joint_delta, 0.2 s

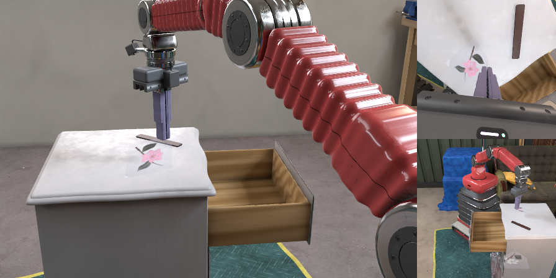R joints 24 58 41 0 82 -19, 716 -306 905, -1 0 -100, -9 -100 0, 2. Camera -36 509 1310, 56 -75 -35, -80 -61 0

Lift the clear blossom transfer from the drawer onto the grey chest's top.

R507512509499477494499
